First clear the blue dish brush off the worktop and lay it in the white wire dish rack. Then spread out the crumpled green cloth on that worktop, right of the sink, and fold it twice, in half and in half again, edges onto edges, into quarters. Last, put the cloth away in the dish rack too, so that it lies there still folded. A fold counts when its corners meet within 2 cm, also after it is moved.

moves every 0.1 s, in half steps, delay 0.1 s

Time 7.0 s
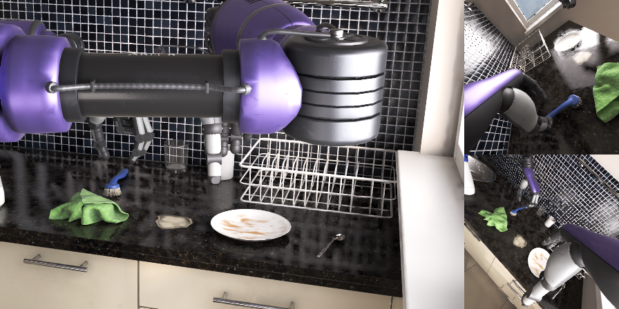C516 R496593584500600500496500600168t526481716i537682718m507683719r478684713l451681680e529525432 L423629699499600500400499502055t527459717i541378719m511378719r483430616l463432604e267545696

L500534496501502497500
L499526498
R496498497 L497524499
L497524499
L497524499
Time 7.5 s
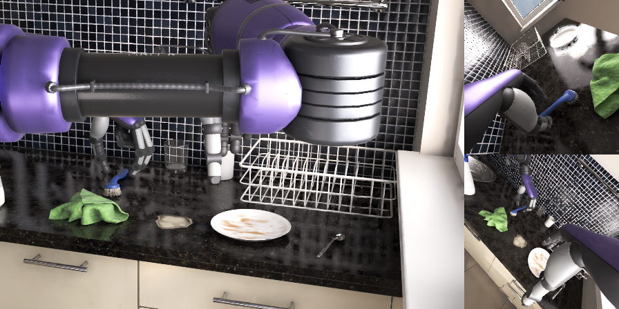C516 R496593584501600500496500600168t526481716i537682718m507683719r478684713l451681680e529525432 L423637699500600500400500503055t527459717i541378719m511378719r483430616l463432604e268548696

L497522499
L497520499
L497512499
hold
hold
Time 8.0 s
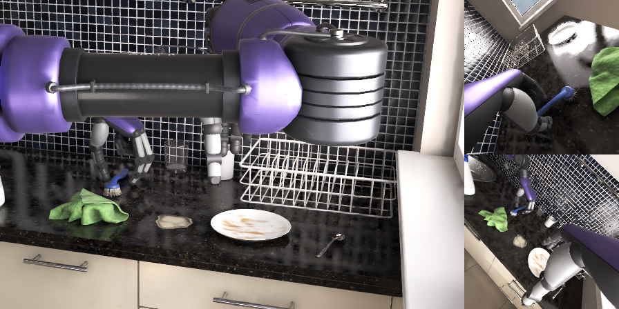C516 R496593584500600500496500600168t526481716i537682718m507683719r478684713l451681680e529525432 L423642699500600500400500503055t527459717i541378719m511378719r483430616l463432604e268549696

hold
Lt500496500i500503500m500504500
Lm500505500
Lt500496500i500504500m500505500
Lt500497500i500504500m500505500
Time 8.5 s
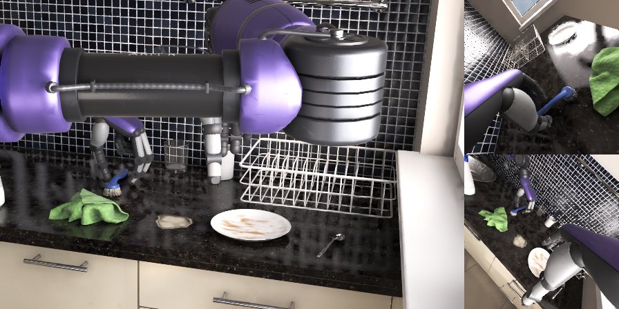C516 R496593584500600500496500600168t526481716i537682718m507683719r478684713l451681680e529525432 L423642699500600500400500503047t527455717i541381719m511382719r483430616l463432604e268549696

Lt500497500m500505500
Li500504500m500505500
Lt499497500i500504500m500505500
Lt499497500m500505500
Lt500497500i500504500m500505500
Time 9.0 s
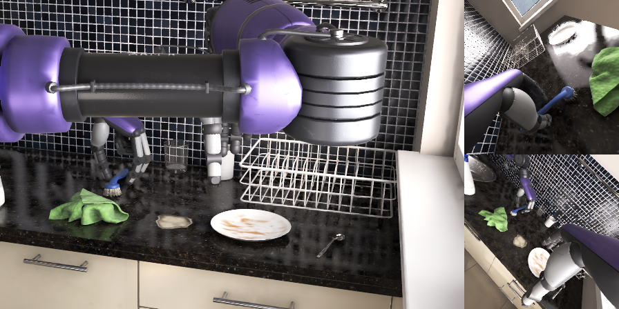C516 R496593584500600500496500600168t526481716i537682718m507683719r478684713l451681680e529525432 L423642699500600500400500503036t526451717i541387719m511390719r483430616l463432604e268549696

Lt500497500i500504500m500505500
Lt500496500m500505500
Li500504500m500505500
Lt500496500i500504500m500505500
Lt500496500m500505500
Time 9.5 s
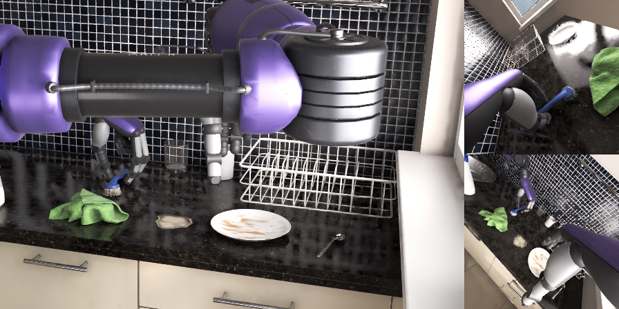C516 R496593584500600500496500600168t526481716i537682718m507683719r478684713l451681680e529525432 L423642699500600500400500503024t526446717i541393719m511398719r483430616l463432604e268549696

Lt500496500i500504500m500505500
Lt500496500i500504500m500505500
Lt500501500i500504500m500500499
Li500504500m500499499
Li500504500
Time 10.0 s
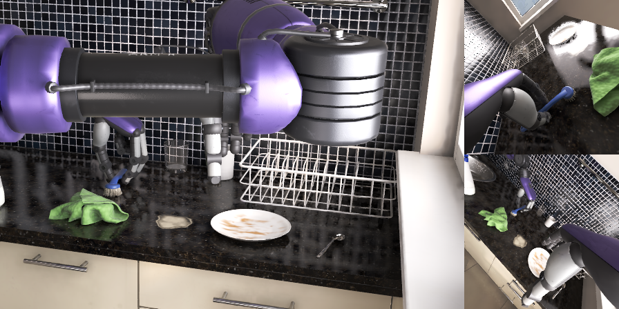C516 R496593584500600500496500600168t526481716i537682718m507683719r478684713l451681680e529525432 L423642699500600500400500503019t527445718i541399719m511400719r483430616l463432604e268549696

Li500504500
Li500504500
Li500504500
Li500505500
Lt500498500i500501500
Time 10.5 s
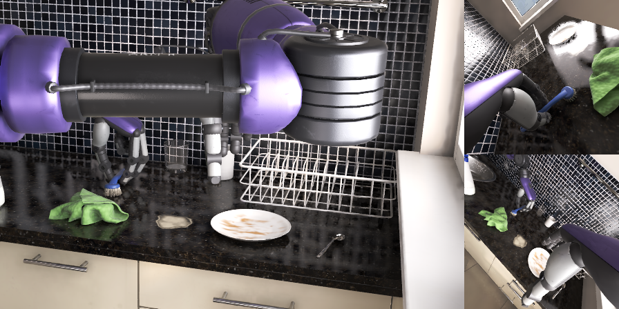C516 R496593584500600500496500600168t526481716i537682718m507683719r478684713l451681680e529525432 L423642699500600500400500503017t526446718i542404720m511400719r483430616l463432604e268549696

Lt500492499i499502499m500503499r500500498l500500498
Lt501486497i499503498m500505498r500500495l501499495
Lt501490497m500504498r500500495
Lt501491497i499505498m500505498r500500495l502499496
Lt501490497r500500495l501499496
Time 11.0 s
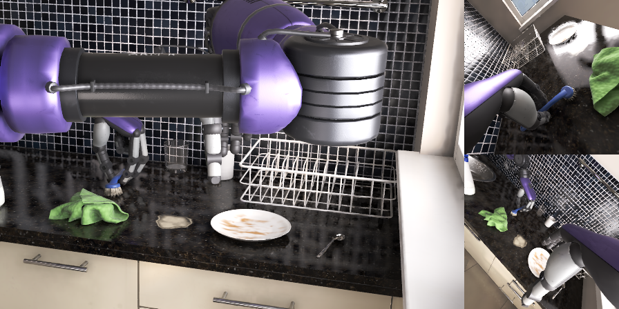C516 R496593584500600500496500600168t526481716i537682718m507683719r478684713l451681680e529525432 L423642699500600500400500503013t527442717i541404719m511401719r483430611l463431599e268549696

Lt501489497i499506498m499506498r500499495l501499496
Lr500499495l500499496
Lt501488497r499499495l500499496
Lr499499495l500499496
Lr499499495l500499496
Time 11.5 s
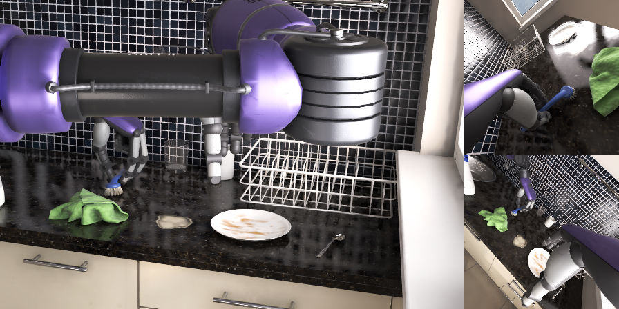C516 R496593584500600500496500600168t526481716i537682718m507683719r478684713l451681680e529525432 L423642699500600500400500503013t527442717i542405719m510401719r483429603l462428593e268549696

Lt501487497r500498496l500499497
Li498506498l500499497
Lm500506498r500497498
Lt501486496m500507497r499497499
Li499507498r499497499
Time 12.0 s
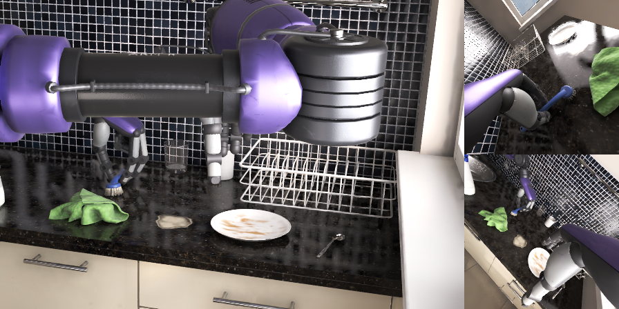C516 R496593584500600500496500600168t526481716i537682718m507683719r478684713l451681680e529525432 L423642699500600500400500503013t527442717i541404719m511401719r483426598l462427589e268549696

hold
hold
L497474499t501485496i498507497
L497448499
L499418498
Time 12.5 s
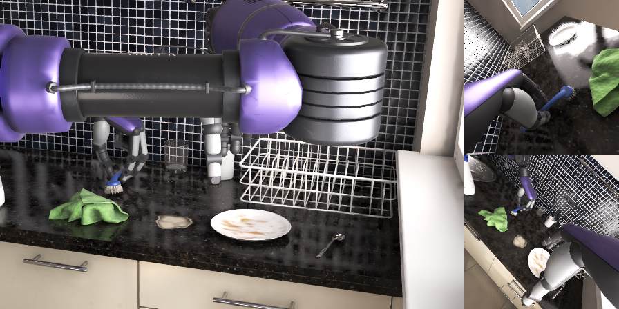C516 R496593584500600500496500600168t526481716i537682718m507683719r478684713l451681680e529525432 L423637699501600500400501503012t527442717i541405719m511401719r482425598l462427589e267548696

L496404497
L500392500
L504390498e539500514
L516392496e559506519
L534398491
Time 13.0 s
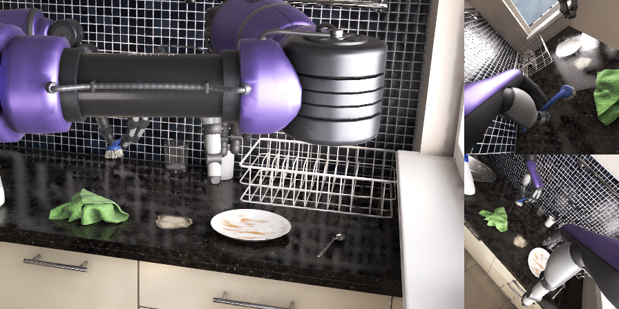C516 R496593584500600500496500600168t526481716i537682718m507683719r478684713l451681680e529525432 L425610699501600500400501503012t527442717i541405719m511401719r482425598l462427589e268542697

L559414487500496500500
L581436482499488498500
L597462479500482496500
L602480476502480495500
L606494474503482492500
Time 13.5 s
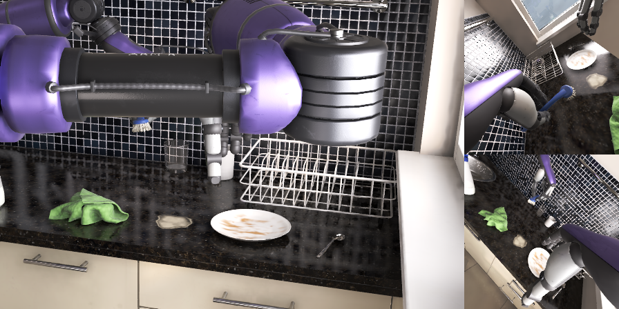C516 R496593584501600500496500600168t526481716i537682718m507683719r478684713l451681680e529525432 L446595695502600499400502491012t527442717i541405719m511401719r482425598l462427589e291549702

L606498474503482492500
L606500474503484492500
L606500474504484491500
L608502473503484489500e620530487
L608500473503484489500e617528482
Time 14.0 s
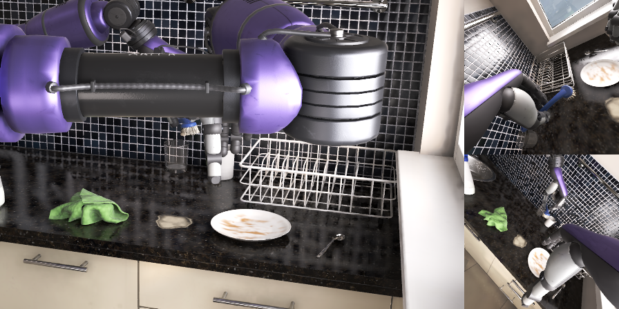C516 R496593584501600500496500600168t526481716i537682718m507683719r478684713l451681680e529525432 L476596689506600500403506475012t527442717i541405719m511401719r482425598l462427589e320556701

L606500474503484489500e620524475
L606500474503484489500
L605500472503482489500
L605500472503482489500
L606500474505484488500
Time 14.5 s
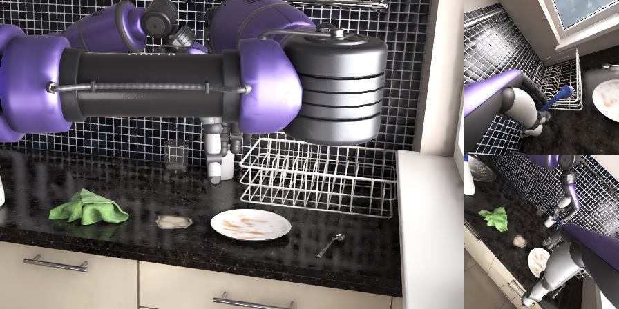C516 R496593584501600500496500600168t526481716i537682718m507683719r478684713l451681680e529525432 L505596683510599500409510460012t527442717i541405719m511401719r482425598l462427589e349560694

L606502474506484490500
L605502472506482490500e611508444
L605500472505482488500e609504441
L605498472505484488500e605506434
L606500474505484488500e606504427
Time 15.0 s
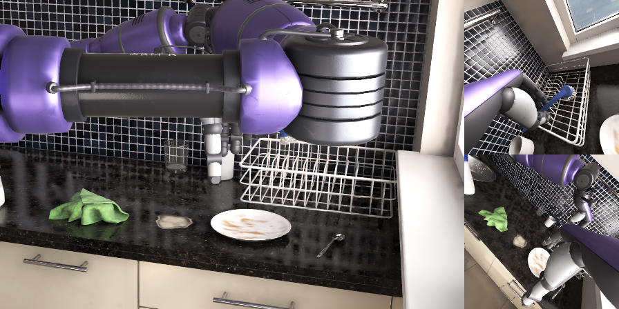C516 R496593583501600500496500600168t526481716i537682718m507683719r478684713l451681680e529525432 L534597677513599503417513446012t527442717i541405719m511401719r482425598l462427589e377559681

L606500474504482487500e603498421
L605502472504482487500e602494415
L605498472506482486500
L601500472507482487500
L593498474507484487500t500485496i499506498m499508497
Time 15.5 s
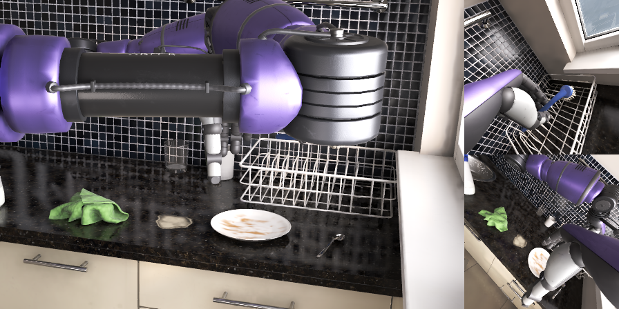C516 R496593584501600500496500600168t526481716i537682718m507683719r478684713l451681680e529525432 L563598671517598505427516434012t527442717i541405719m511401719r482425598l462427589e403554659

L581498478507486487500
L563496483507488487500
L544498486507490487500
L523498492
L504498495
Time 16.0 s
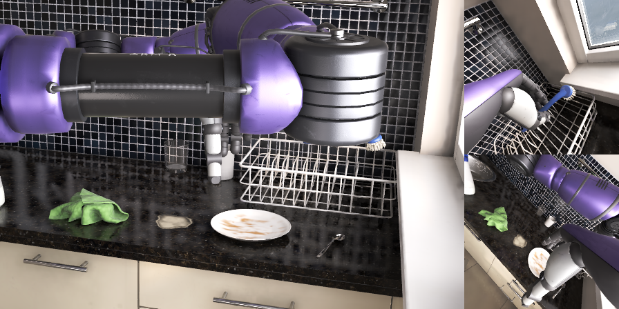C516 R496593583501600500496500600168t526481716i537682718m507683719r478684713l451681680e529525432 L579598667519598509433519428012t526442717i541405719m510402719r482425598l462427589e417547641

hold
hold
L498516496500500500500
L499536494
L499558494499500503500e529500451
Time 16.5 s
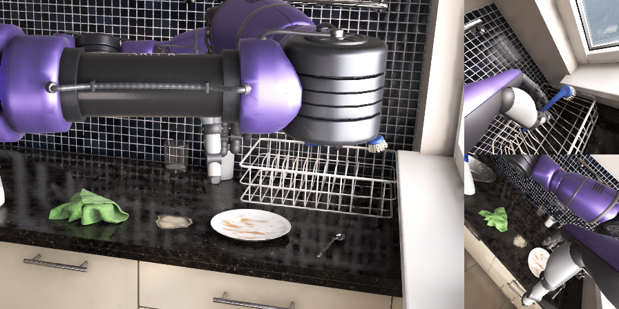C516 R496593583500600500496500600168t526481716i537682718m507683719r478684713l451681680e529525432 L580602667521597510434521428012t526442717i541405719m510402719r482425598l462427589e416550641

L500570496499500503500e530492450
L501572497499500503500e533488442
L498570496499500503500e536490436
L499562494501498502500e537490424
L499552494501498502500
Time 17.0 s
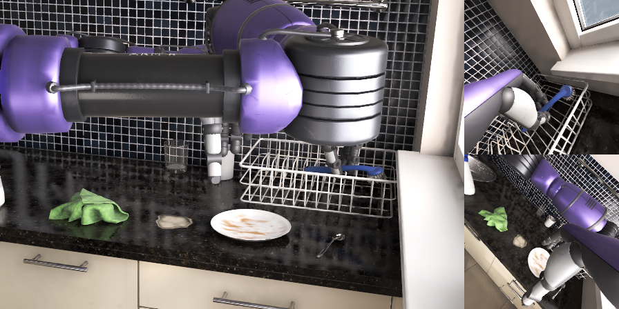C516 R496593584501600500496500600168t526481716i537682718m507683719r478684713l451681680e529525432 L581623666516598509433518428012t526442717i541405719m510402719r482425598l462427589e420549635

L500538491
L499532485
L495522487
L488510490
L486500494
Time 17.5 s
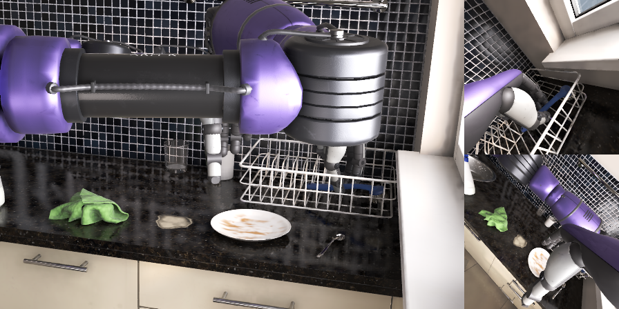C516 R496593583500600500496500600168t526481716i537682718m507683719r478684713l451681680e529525432 L583632665515598509433517427012t526442717i541405719m510402719r482425598l462427589e423551627

hold
hold
hold
Lt499486496i499505498m500507496
Lt500494498i500502499m500503498
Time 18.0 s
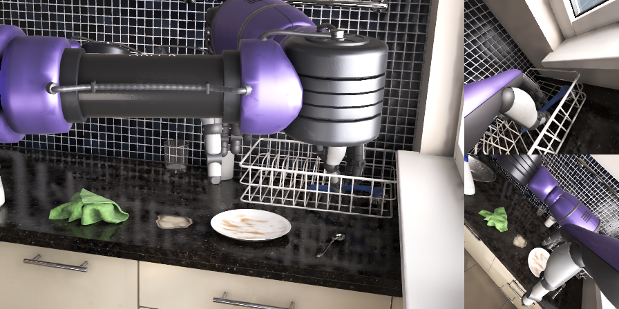C516 R496593584500600500496500600168t526481716i537682718m507683719r478684713l451681680e529525432 L583632665516598510433518427012t526442717i541405719m510402719r482425598l462427589e423552627

Lt500501500i500499500m500499500l500500501
Lt500502500i500498500m500498500l500500501
Lt500503500i500497500m500497500l501500500
Lt500503500i500496500m500496500l501500500
Lt500507500i500487500m500490500r500501503l501501503
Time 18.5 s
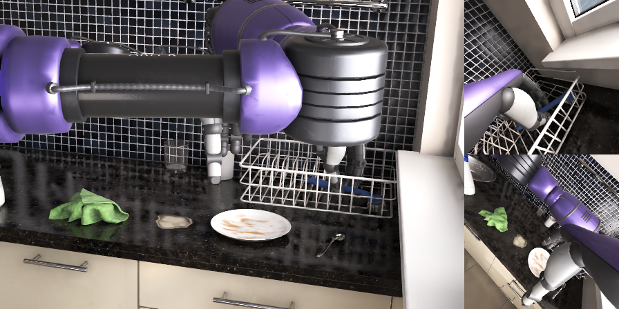C516 R496593584500600500496500600168t526481716i537682718m507683719r478684713l451681680e529525432 L583632665516598510433518427020t526446717i541401719m510398719r482424598l461427589e423552627

Li500487500r500504510l500501506
Lt500501500i500491500r501502507l500502505
Lt500497500r501505507l501503509
Lm501499501r501503506l501501506
Lm501498501r500503506l501500505
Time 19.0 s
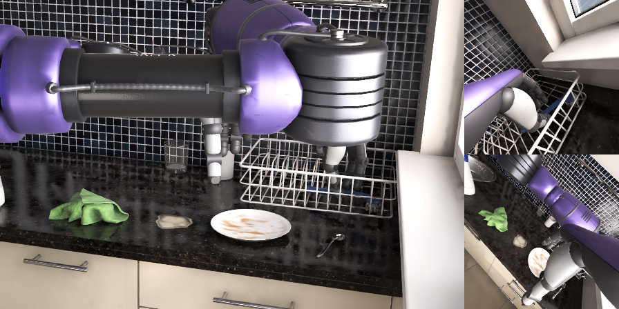C516 R496593584500600500496500600168t526481716i537682718m507683719r478684713l451681680e529525432 L583632665516598510434518427032t526448717i541389719m511390719r484431609l462431599e423552627

Ll501500503
Lr499500503
Lr499499503l501501502
Ll501501502
hold
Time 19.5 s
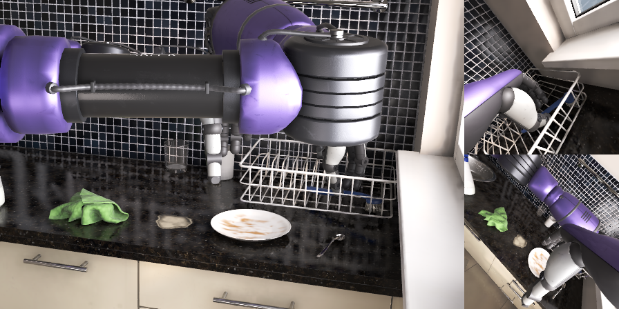C516 R496593584500600500496500600168t526481716i537682718m507683719r478684713l451681680e529525432 L583632665516598510434518427032t526447717i541389719m511390719r483431615l463431603e423552627

Ri502500500m501500500r500478502l501494503 Lr500499501
Ri503500500m502500500r500432488l504453512 Ll500500501
Ri504500500m503500500r503394443l511403488 Lm500498500
Rm503500500r505413413l512397438 Lm500497501
Rr503459420l507441416
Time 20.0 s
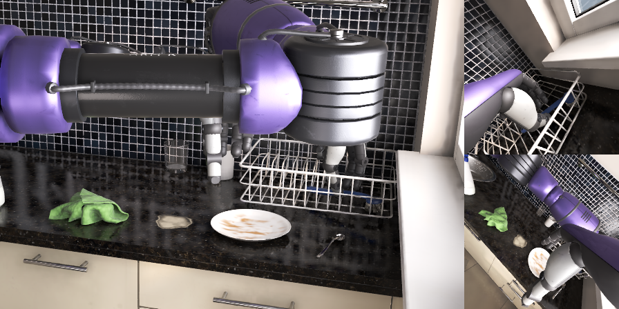C516 R496593584500600500496500600168t526481716i541682718m510683719r481576659l461582667e529525432 L583632665516598510434518427032t526447717i541389719m511390719r483430616l462431604e423552627

Rr501494459l503485443
Rr500501487l500502477
Rt500501500i500497501m500498500r501501496l500501493
Rt500510502i500487501m500490500 L487480493
Rt500514502i500485501m500488500l501501498 L487464493
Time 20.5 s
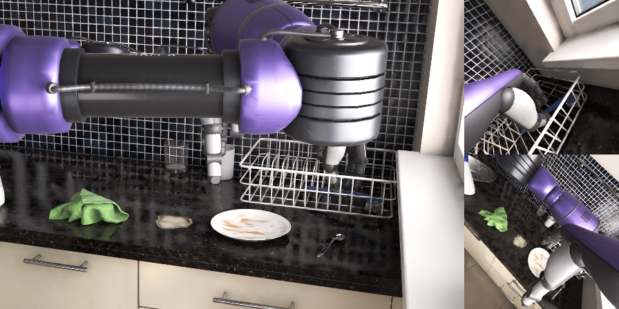C516 R496593584500600500496500600168t526483716i541677720m511680719r483570616l462568605e529525432 L583632665516598510434518427033t526447717i541389719m511388720r483430616l462431604e423552628

Rt500514501i500489500m500488500 L486446494
Ri501490499m500488500 L483422493499502498500
Ri501489500m500488500 L480400497m499501499e503456505
R496498500i500489500m500488500 L479390491m500501499e502444508
R494500501t500502498i500487500m500488500 L475390479498508501500m500502499
